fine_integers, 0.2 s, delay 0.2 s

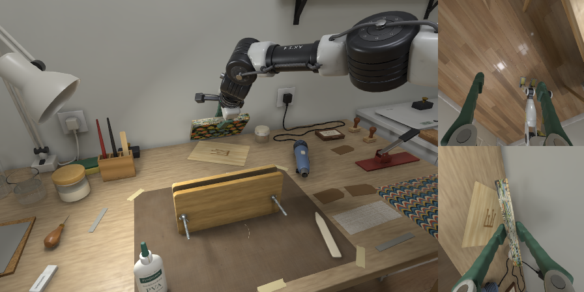R 880 -629 152, 48 -50 -72, 50 -52 69, 21. L 521 401 330, 0 0 -100, 0 -100 0, 124. Camera 475 117 517, 43 -76 -49, -88 -48 -2
87960,-62859,15205,22346,8961,3555,2106,52147,40066,33035,-31413,-4,2,12400

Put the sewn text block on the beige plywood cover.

87802,-62684,12280,21889,8669,3694,0,52108,40099,33042,-31415,-10,-4,12400
